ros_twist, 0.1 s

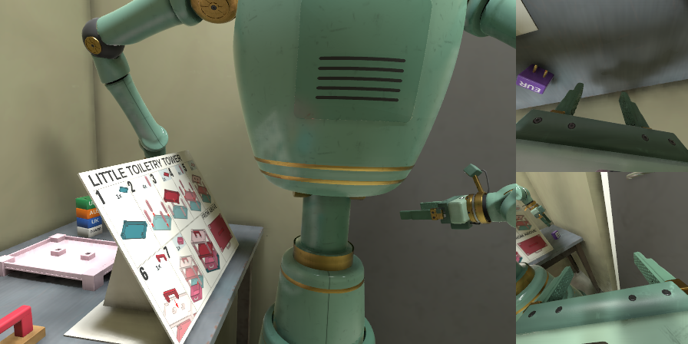R 146 -257 140, 71 65 -28, 68 -73 3, 110. L 330 461 85, 26 -3 -97, 52 85 11, 66. Base. Camera -631 124 346, 99 3 -16, 4 -100 4

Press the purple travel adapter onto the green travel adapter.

right_twist: {linear: {x: 0.000, y: 0.000, z: 0.000}, angular: {x: 0.00, y: 0.00, z: 0.00}}
right_gripper: {position: 0.110}
left_twist: {linear: {x: -0.026, y: -0.119, z: 0.020}, angular: {x: 0.23, y: 0.51, z: -0.53}}
left_gripper: {position: 0.066}
cmd_vel: {linear: {x: 0.000, y: 0.000}, angular: {z: 0.00}}
